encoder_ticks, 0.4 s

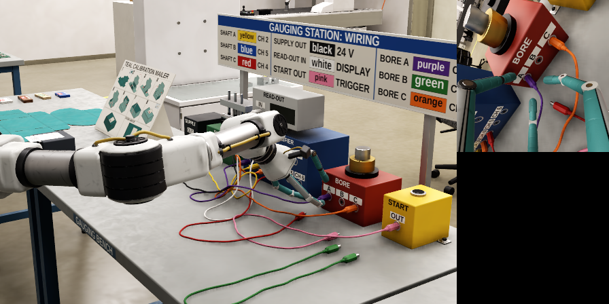R joints 116 56 -101 87 -103 42 25, 838 -252 907, 75 18 -64, -62 -16 -77, 53, tips 0 -41 201, 25 14 199, -25 14 199. Torso joints 183. Base. Camera 61 -1521 1447, 38 88 -28, 92 -40 -1
3365,2686,898,3037,878,2528,2333,53,0,-41,201,25,14,199,-25,14,199,183,0,0,2048

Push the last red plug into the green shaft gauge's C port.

3385,2744,916,3038,1086,2678,2062,44,0,-29,200,25,15,199,-25,15,199,184,0,0,2048
